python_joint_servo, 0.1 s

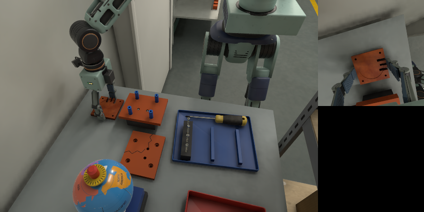R joints 59 69 12 57 -14 55 50, 426 -523 18, 0 -1 -100, -99 11 -1, 93. Torso joints 397. Base. Camera 902 -241 589, -65 -12 -75, -14 99 -3
arm.servo_j([1.023, 1.205, 0.215, 0.992, -0.247, 0.958, 0.877])
arm.gripper.move(0.093)
torso.move(0.397)
base.move(0.000, 0.000, 0.000)

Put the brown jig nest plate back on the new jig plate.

arm.servo_j([1.024, 1.156, 0.215, 1.024, -0.240, 0.973, 0.879])
arm.gripper.move(0.080)
